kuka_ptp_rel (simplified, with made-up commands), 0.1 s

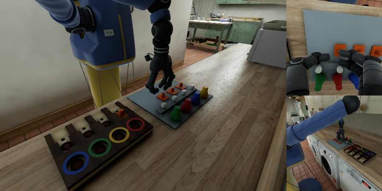R joints 118 32 -117 112 -67 19 75, 713 -118 976, -1 7 -100, -5 100 7, 22, tips 0 -23 159, 15 21 160, -15 22 160. Torso joints 630. Camera 1090 -551 1310, -63 55 -54, 65 76 1

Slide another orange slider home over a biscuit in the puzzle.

PTP_REL {A1 -0.39, A2 -0.69, A3 -0.14, A4 -0.15, A5 0.51, A6 -0.36, A7 0.55}
GRIP(21.7)
SET_torso({t1 -0.8})
